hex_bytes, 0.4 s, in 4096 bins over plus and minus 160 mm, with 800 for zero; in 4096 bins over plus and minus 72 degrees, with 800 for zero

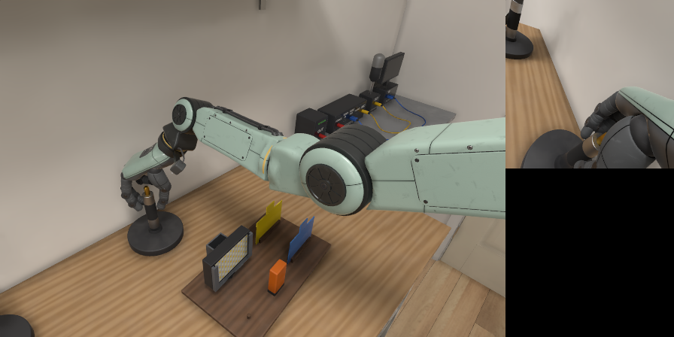R -234 527 573, 0 100 1, -100 0 10, 31, tips 19 30 148, 31 81 149, 8 81 150, -13 49 80. Base. Camera 641, 2 59 81, 100 -3 0

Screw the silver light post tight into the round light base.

80580C7F6800800800C297F88308038007E37FF8007D9800800800800800800800
